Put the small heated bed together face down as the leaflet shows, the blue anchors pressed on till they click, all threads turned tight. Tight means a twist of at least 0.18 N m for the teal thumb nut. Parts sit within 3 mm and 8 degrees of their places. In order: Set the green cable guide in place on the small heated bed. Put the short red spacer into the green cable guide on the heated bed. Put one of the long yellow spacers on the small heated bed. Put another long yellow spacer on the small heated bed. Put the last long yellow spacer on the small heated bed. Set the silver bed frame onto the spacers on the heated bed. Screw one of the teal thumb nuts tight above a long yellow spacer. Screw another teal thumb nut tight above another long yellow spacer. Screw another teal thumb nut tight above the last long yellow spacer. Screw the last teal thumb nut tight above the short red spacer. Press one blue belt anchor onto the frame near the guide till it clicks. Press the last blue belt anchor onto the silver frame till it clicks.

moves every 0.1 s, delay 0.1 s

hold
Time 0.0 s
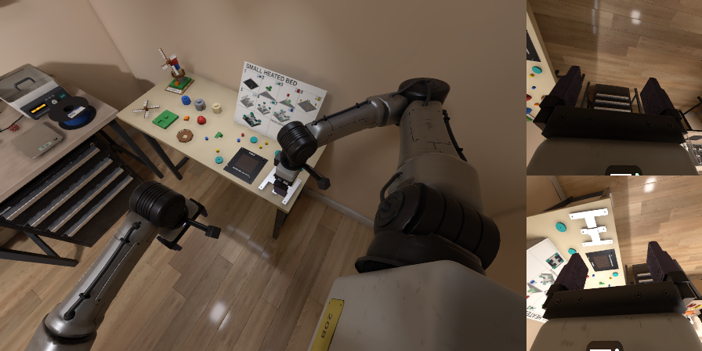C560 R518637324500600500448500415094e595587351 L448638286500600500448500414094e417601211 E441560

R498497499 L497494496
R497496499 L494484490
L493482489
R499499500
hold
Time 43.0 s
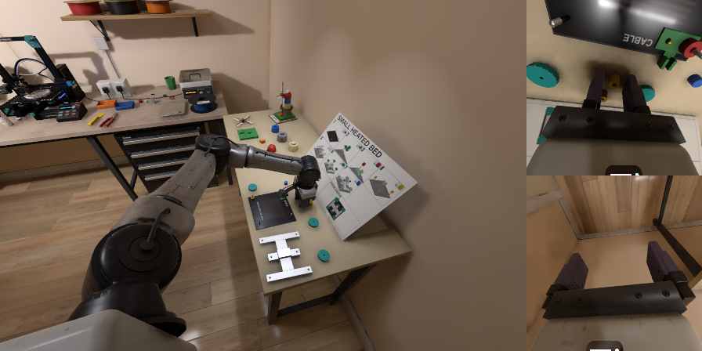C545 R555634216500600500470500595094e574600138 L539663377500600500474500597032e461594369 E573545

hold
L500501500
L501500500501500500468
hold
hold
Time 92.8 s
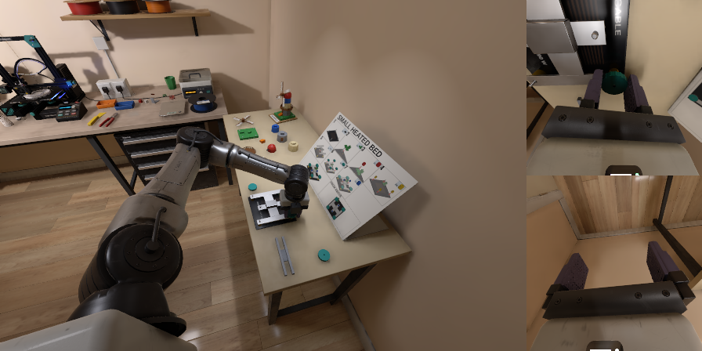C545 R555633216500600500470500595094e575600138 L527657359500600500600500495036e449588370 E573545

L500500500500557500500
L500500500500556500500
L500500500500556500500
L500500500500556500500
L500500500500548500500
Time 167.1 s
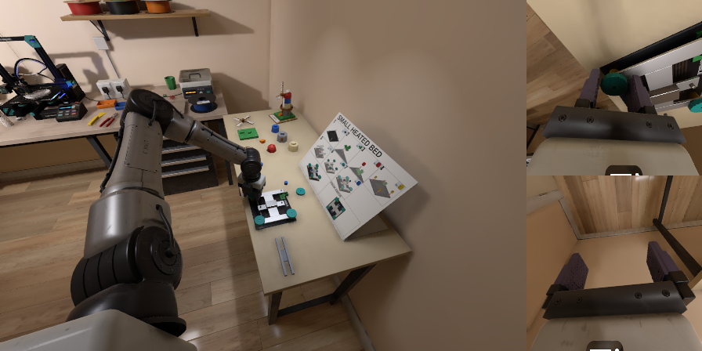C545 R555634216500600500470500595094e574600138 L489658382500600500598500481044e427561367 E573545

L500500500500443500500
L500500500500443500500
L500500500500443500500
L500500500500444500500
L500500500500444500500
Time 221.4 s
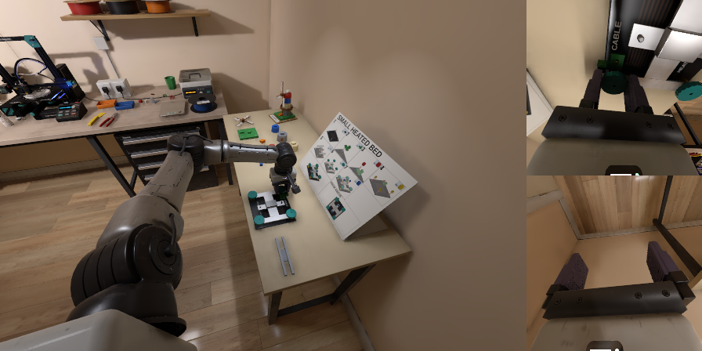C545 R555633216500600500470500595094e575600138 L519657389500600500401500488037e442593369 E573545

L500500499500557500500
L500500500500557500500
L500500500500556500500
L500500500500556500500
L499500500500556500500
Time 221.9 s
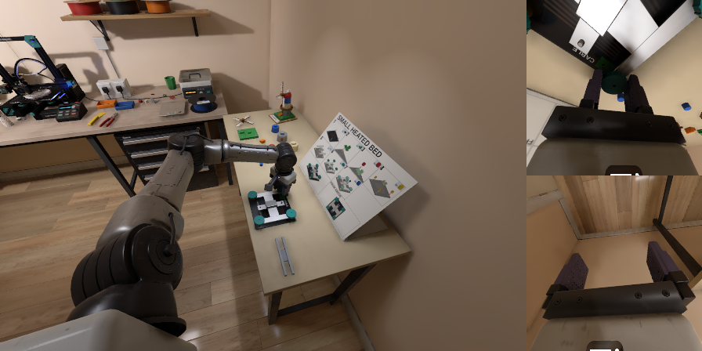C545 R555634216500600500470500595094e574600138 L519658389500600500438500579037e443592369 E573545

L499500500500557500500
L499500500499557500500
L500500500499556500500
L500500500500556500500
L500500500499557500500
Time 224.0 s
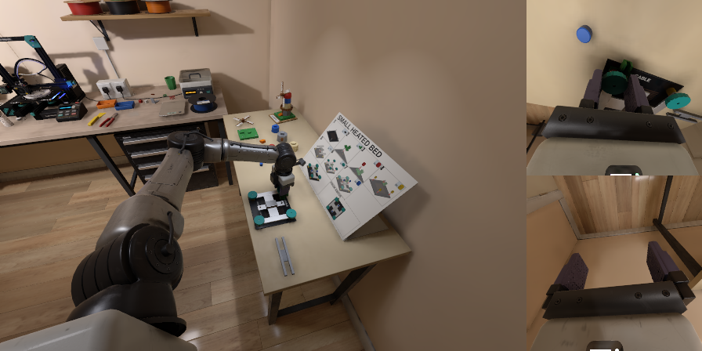C545 R555634216500600500470500595094e574600138 L519658389500600500542500409037e443591369 E573545

hold
hold
hold
hold
L500500500500488500500
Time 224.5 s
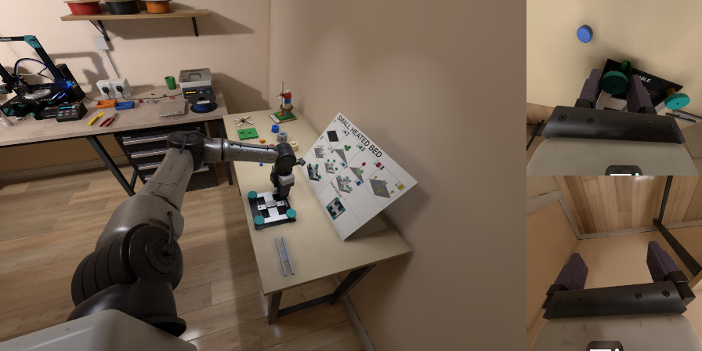C545 R555634216500600500470500595094e574600138 L519658389500600500543500410044e443591369 E573545

L500500500500467500500
L500500500500450500500
L500500500500444500500
L500500500500444500500
L500500500500444500500e502498501
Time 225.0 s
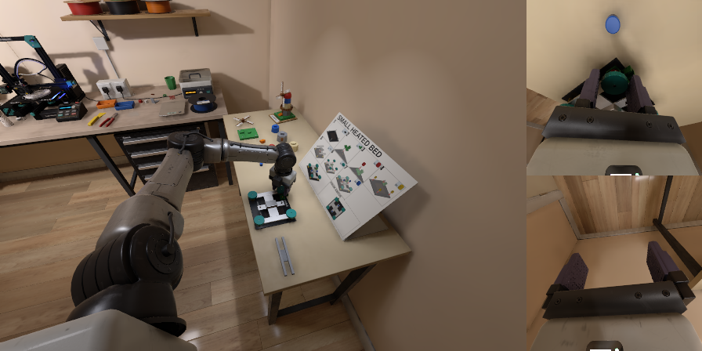C545 R555634216500600500470500595094e574600138 L519658389500600500587500451044e442591369 E573545

L500500500500443500500
L500499500500443500500
L500500500500444500500
L500500500500444500500
L500500500500443500500
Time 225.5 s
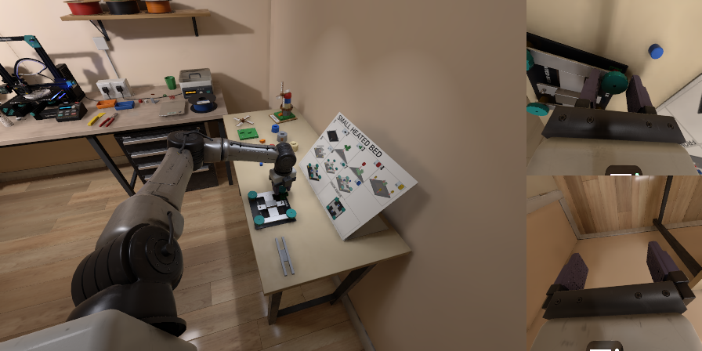C545 R555634216500600500470500595094e574600138 L519657389500600500588500548044e442591369 E573545

L500500500500444500500
L500500500499444500500
L500500500499444500500
L500500500500443501500
L500500500500443501500
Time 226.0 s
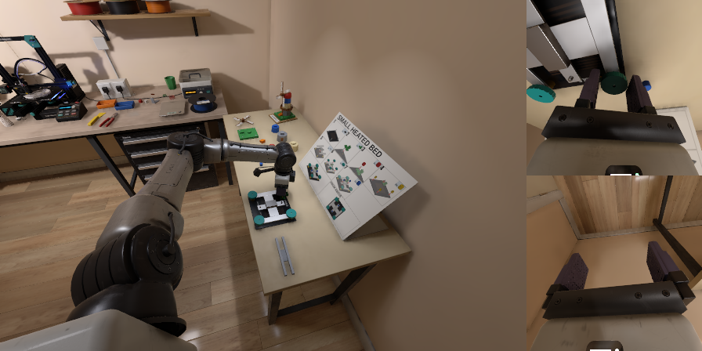C545 R555634216500600500470500595094e574600138 L519658389500600499505500600044e442592369 E573545

L501500500500444500500
L500500500500444500500
L500500500500444500500
L500500500500444500500
L500500500500443500500
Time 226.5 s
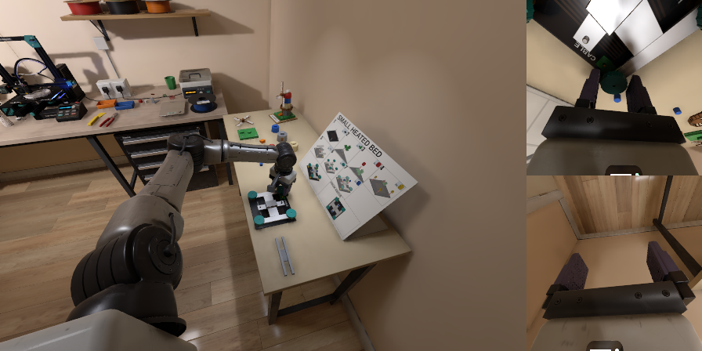C545 R555634216500600500470500595094e574600138 L519657389500600500417500556044e442593369 E573545

L500500500500443500500
L500500500500444500500
L500500500500444501500e500499500
L500500500500444501500
L500500500500444500500
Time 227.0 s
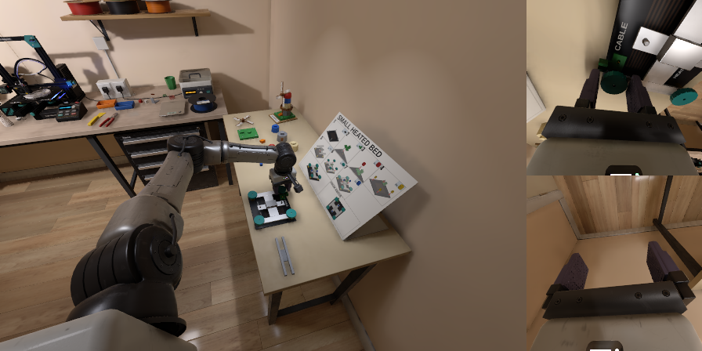C545 R555634216500600500470500595094e574600138 L519658389500600500409500458044e442593369 E573545

L500500500500443500500
L500500500500443500500
L500500500500456500500
L500500500500478500500
hold
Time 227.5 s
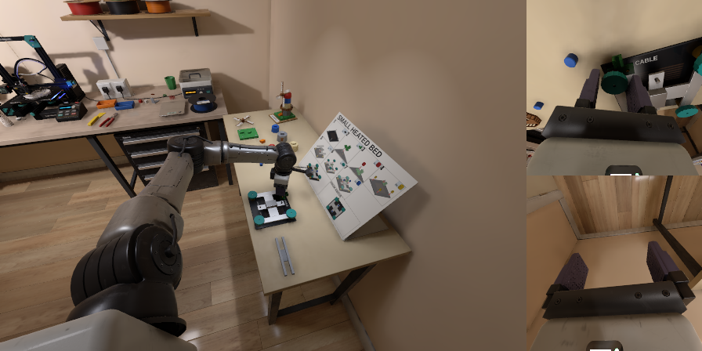C545 R555634216500600500470500595094e574600138 L519658389500600499482499402044e442594368 E573545

hold
L500500500500500500460
L500500500500500500460
L500500500500500500460
L500500500500500500460
L500500500500500500490
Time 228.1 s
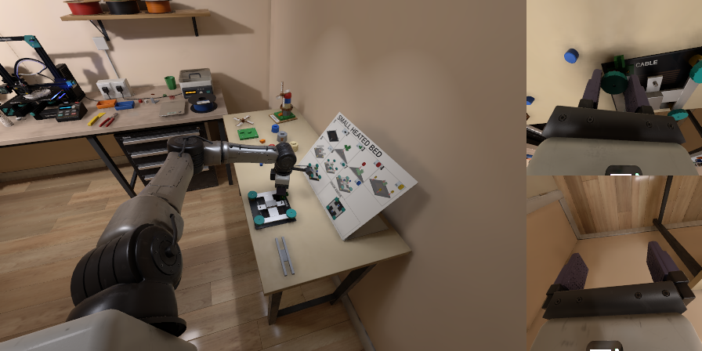C545 R555634216500600500470500595094e574600138 L519658389500600499488499401038e442594368 E573545

L500500500500500500490
L500500500500512500490
L500500500500534500500
L500500500500550500500
L500500500500556499500
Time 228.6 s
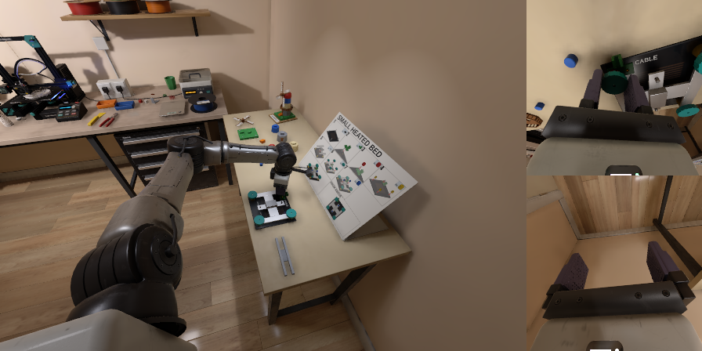C545 R555634216500600500470500595094e574600138 L519658389500600499458499409037e442594368 E573545

L500500500500556499500
L500500500500557499500
L500500500500557500500
L500500500500556499500
L500500500500556499500
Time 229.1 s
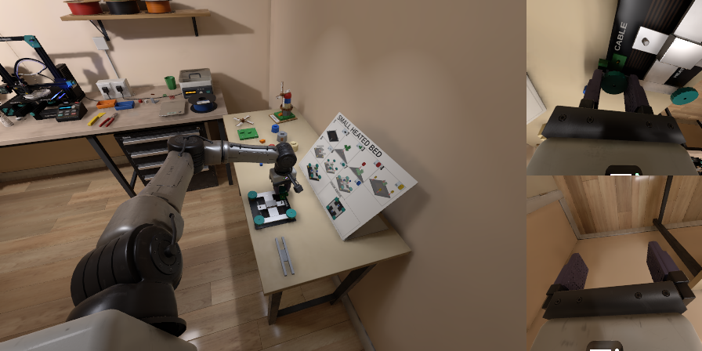C545 R555634216500600500470500595094e574600138 L519658389499600499402499479037e442593369 E573545

L500500499500557499500
L500500499500557499500
L500500500500556499500
L500500500499556499500
L500500500499557500500
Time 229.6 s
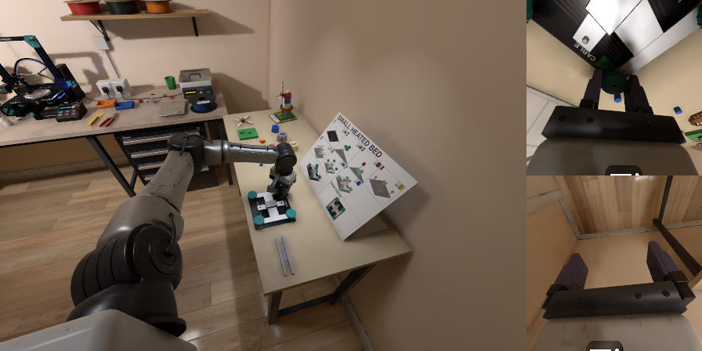C545 R555634216500600500470500595094e574600138 L519658389499600500431499572037e442593369 E573545

L500500500499557500500
L500500500499556500500
L500500500499556500500
L500500500499557500500e500495501
L500500500499557500500
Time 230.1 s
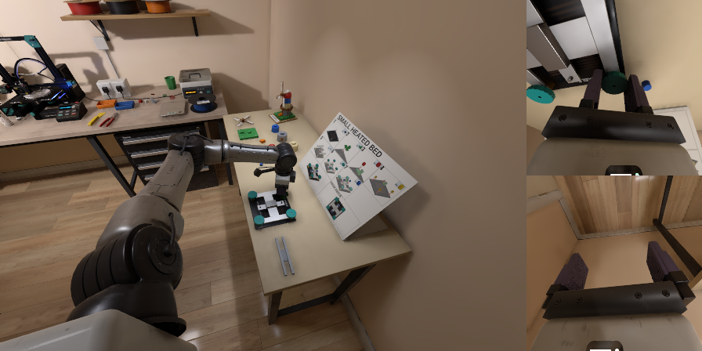C545 R555634216500600500470500595094e574600138 L519658389499600501535500594037e443592369 E573545

L500500500499556500500
L500500500499556500500
L500500500499556500500
L500500500499557500500
L500500500500557500500
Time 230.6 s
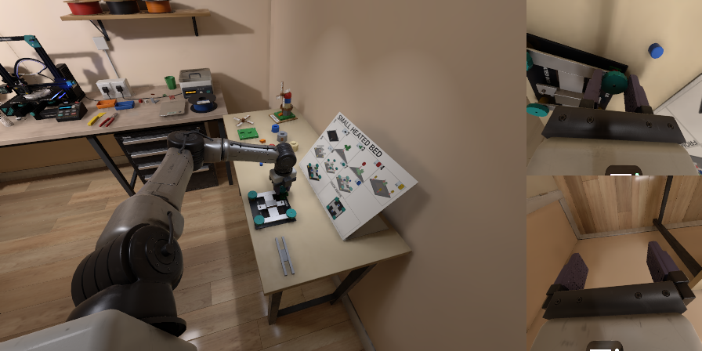C545 R555633216500600500470500595094e575600138 L519658389500600500596500529037e443591369 E573545

L500500501500557500500
L500500500500556500500
L500500500500556500500
L500500500500557500500
L500500500500544500500
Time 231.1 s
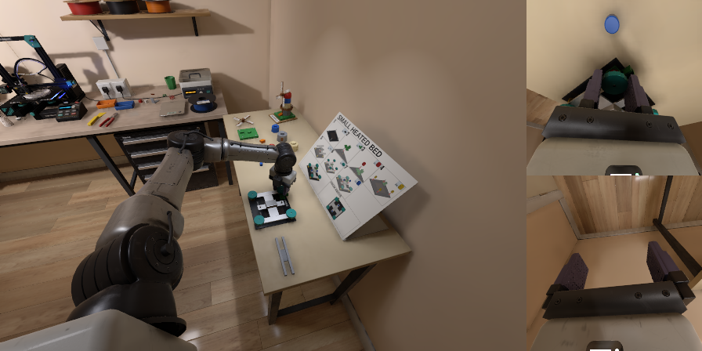C545 R555633216500600500470500595094e575600138 L519658389500600500575500434037e443591369 E573545

L500500500500523500500
hold
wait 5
L500501500
hold
hold
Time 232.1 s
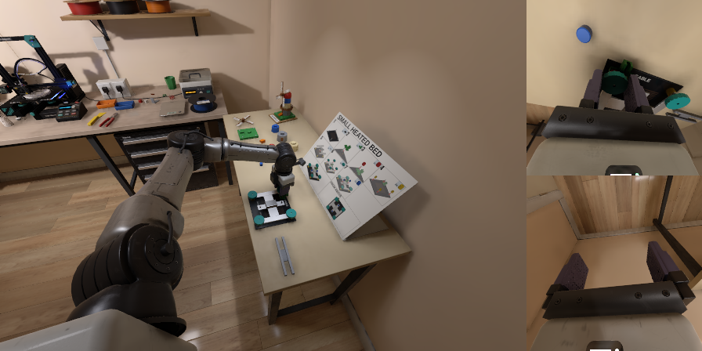C545 R555633216500600500470500595094e575600138 L519658389500600500542500409037e443590369 E573545

L500501500500500500510
L500501500500500500507
hold
hold
L500500500500488500500
L500499500500467500500
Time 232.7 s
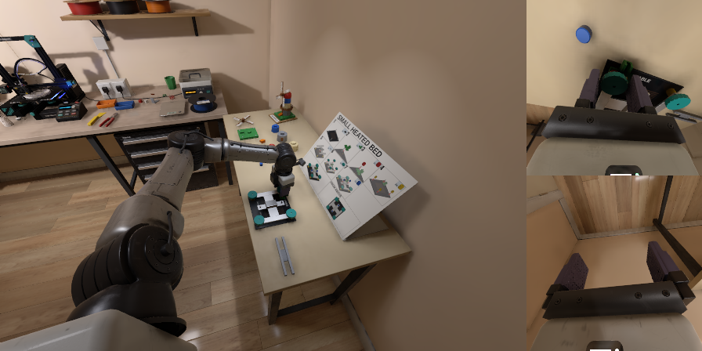C545 R555633216500600500470500595094e575600138 L519658389500600500544500410044e443591369 E573545

L500499500500452500500
L500500500500447500500
L500500500500446500500
L500500500500446500500
L500499500500446501500
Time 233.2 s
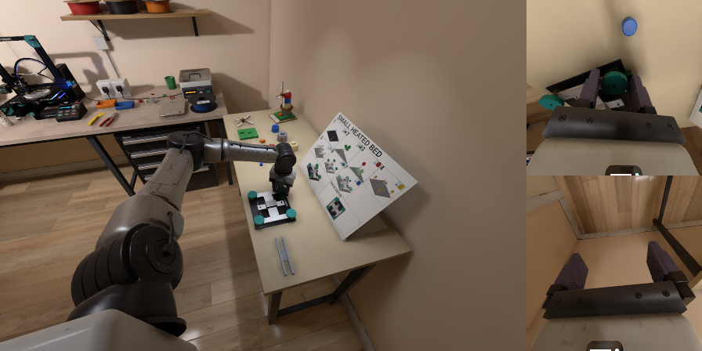C545 R555633216500600500470500595094e575600138 L519658389500600500599500485044e442591369 E573545

L500499500500446501500
L500500500500446500500
L500500500500446500500
L500500500500446500500e500499500
L500500500500446500500
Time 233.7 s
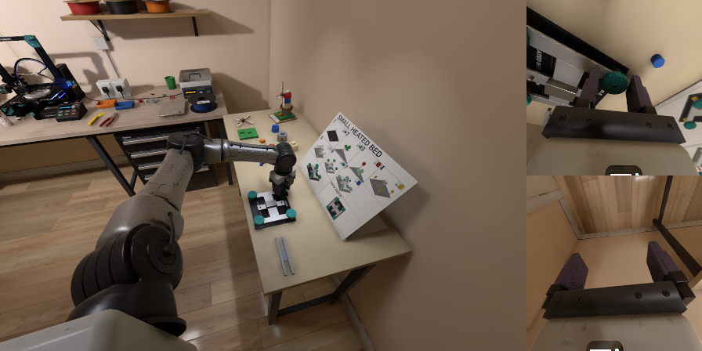C545 R555633216500600500470500595094e575600138 L519657389500600500574500567044e442592369 E573545

L500500500500446500500
L499500500500445501500
L500499500500446501500
L501499500500446500500
L500500500500446500500
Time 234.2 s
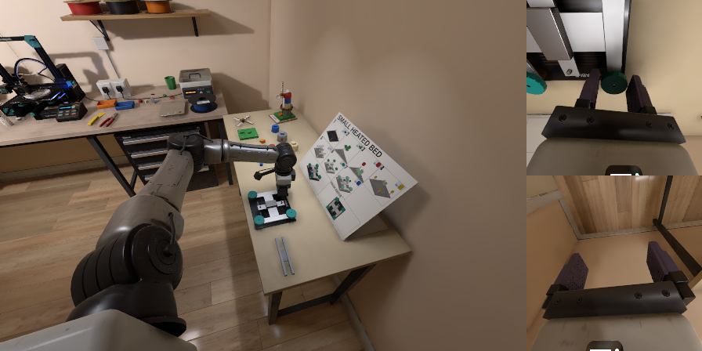C545 R555634216500600500470500595094e574600138 L519657389499600500486500599044e442592369 E573545

L500500500500446500500
L500500500500446500500
L500500500500445500500
L500500500500446500500e501497501
L500500500500446500500
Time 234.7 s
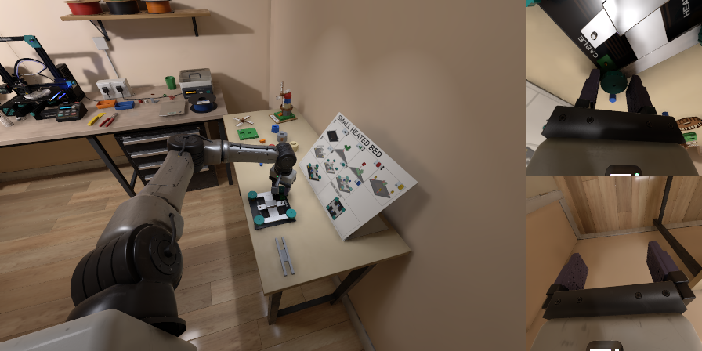C545 R555634216500600500470500595094e574600138 L519658389500600500410500543044e442593369 E573545

L500499500500446500500
L500499500500446500500
L500500500500446500500
L500500500500446500500
L500500500500457500500
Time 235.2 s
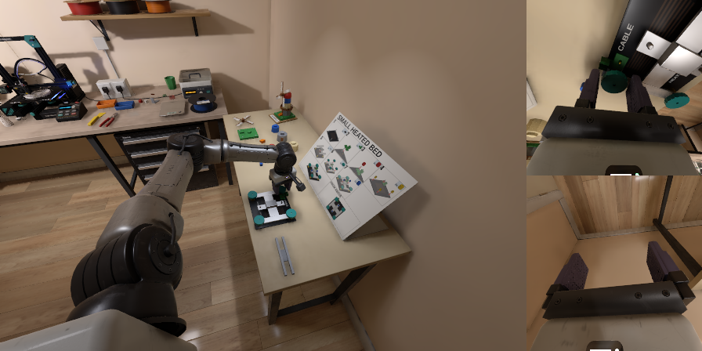C545 R555633216500600500470500595094e574600138 L519657389500600500414500449044e442592369 E573545

L500500500500478500500
hold
hold
L500500500500501500460
L500500500500500500460
L500500500500500500460
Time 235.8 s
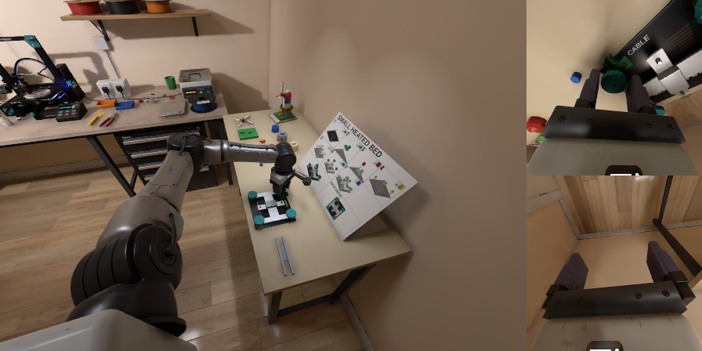C545 R555633216500600500470500595094e575600138 L519657389500600500432500426044e442593369 E573545

hold
L500500500500500500463
hold
L500500500500512500500
L500501500500533500500
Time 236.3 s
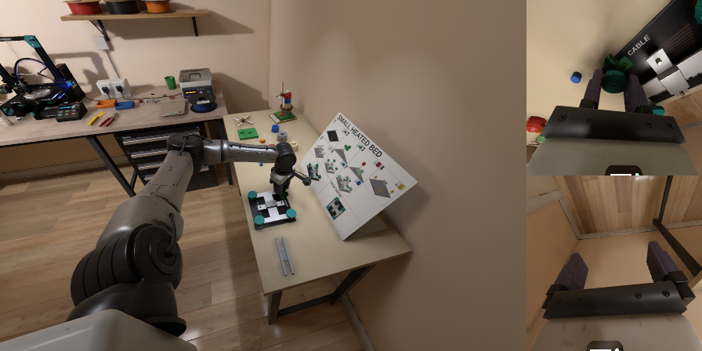C545 R555633216500600500470500595094e575600138 L519657389500600500428500430036e442593369 E573545

L500501500500549500500
L500502500500555500500
L499503499500556500500
L499504499500555500500
L499504499500555500500
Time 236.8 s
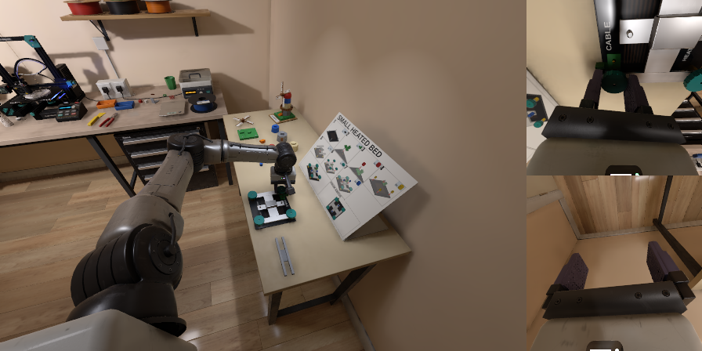C545 R555634216500600500470500595094e574600138 L519657389500600500400500508036e442593369 E573545

L499505499500555500500
L499506499500555500500
L499507499500555500500
L499507499500544500500
L499507499500522500500
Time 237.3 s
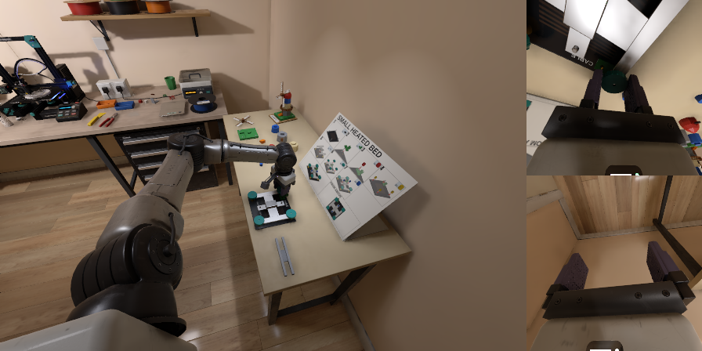C545 R555634216500600500470500595094e574600138 L519657389500600500451500587036e442592369 E573545

L498507499500506500500
hold
hold
L499507499499521500500
L499507499500543500500
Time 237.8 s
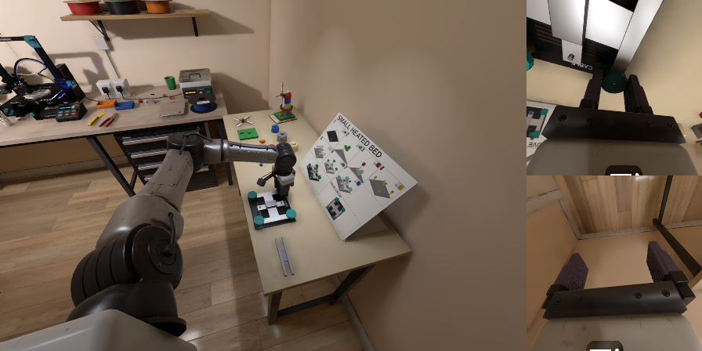C545 R556631216500600500469500595094e577597138 L518654389500600500462500593036e442589368 E573545

L499507499500553500500
L498507499500553501500
L498507499500553501500
L498508499500553500500
L499508499500554500500
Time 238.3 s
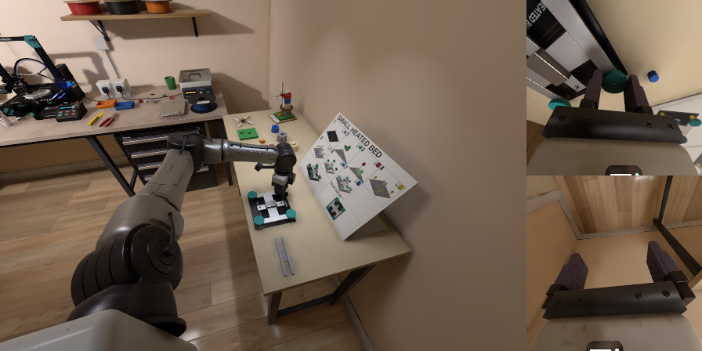C545 R556631216500600500469500595094e577597138 L518655389500600500553500585036e442589368 E573545

L499508500500551500500
L499507499500533500500
hold
hold
hold
